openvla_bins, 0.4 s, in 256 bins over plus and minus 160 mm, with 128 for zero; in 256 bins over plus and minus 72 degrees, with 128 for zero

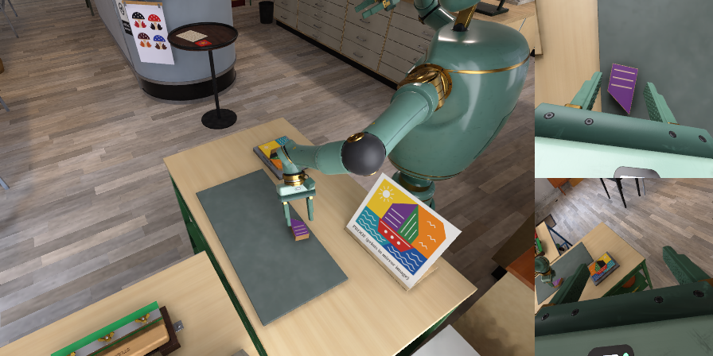R 355 -627 1170, -86 40 31, 0 -61 79, 110. L 102 130 985, 14 96 23, -96 19 -18, 63. Base. Camera 849, -1 -72 -70

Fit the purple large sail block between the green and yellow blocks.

128 128 128 128 128 128 255 129 143 136 128 127 128 147 128 128 128
